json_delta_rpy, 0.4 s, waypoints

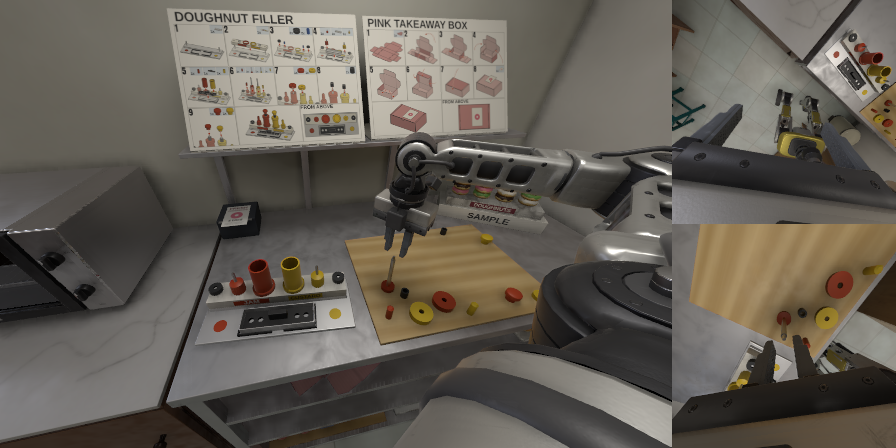R 323 -385 150, 0 1 -100, -97 -24 0, 25. L 330 200 468, 0 0 -100, 0 -100 0, 110. Base. Head -38 36. Camera 109 -53 485, 64 -49 -59, -61 -79 0

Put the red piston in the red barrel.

{"right": {"position": {"x": 0.5, "y": 0.6, "z": -47.6}}, "left": {"position": {"x": 0.1, "y": 0.0, "z": -0.2}}, "head": {"pan": 0.1, "tilt": -0.1}}
